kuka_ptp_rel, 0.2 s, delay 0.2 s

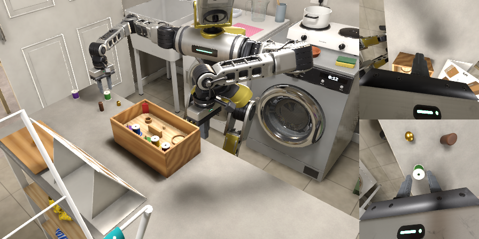R joints 97 112 -102 121 85 -86 -69, 244 -480 61, 0 0 -100, 98 -21 0, 39. L joints 121 39 -114 92 113 -86 -55, 473 197 202, 0 0 -100, 98 -20 0, 0. Torso joints 391. Base. Camera 1171 576 852, -67 -45 -59, -53 85 -5

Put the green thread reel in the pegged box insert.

R: PTP_REL {A1 -1.08, A2 -0.56, A3 -1.97, A4 -0.52, A5 -1.08, A6 2.82, A7 0.26}
